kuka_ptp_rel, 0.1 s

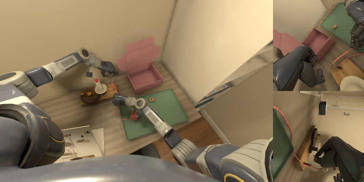R joints -28 11 -14 64 72 -28 -141, 433 184 101, 72 40 -56, -42 90 10, 0, tips 15 41 125, 16 52 126, 6 43 64, -9 41 57, -21 41 52. L joints 50 71 -101 61 115 -53 -80, 555 240 176, 9 3 -100, -26 97 0, 14, tips 18 -27 106, 17 -68 108, 6 -43 74, -10 -40 66, -21 -39 59. Torso joints 733. Base. Head 6 60. Camera 100 9 797, 49 5 -87, 11 -99 0

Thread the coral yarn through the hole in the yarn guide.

R: PTP_REL {A1 0.23, A2 -2.39, A3 0.07, A4 1.51, A5 0.90, A6 0.18, A7 -1.72}
L: GRIP(13.9)
